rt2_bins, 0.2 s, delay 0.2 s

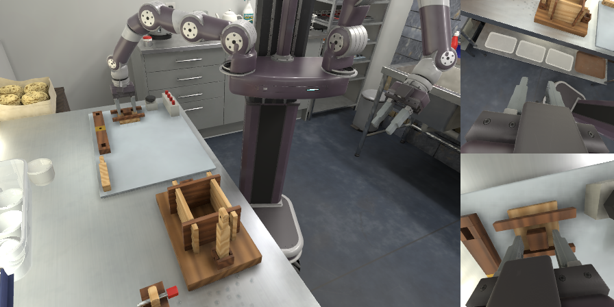R -129 -669 47, 0 0 -100, -37 93 0, 56. L 395 204 274, 31 -59 -75, -89 -46 0, 36. Base. Camera 1088 -285 673, -81 7 -58, 5 100 4

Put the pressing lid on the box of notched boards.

0 128 128 128 128 128 128 104 128 128 128 128 128 128 158 128 128 128
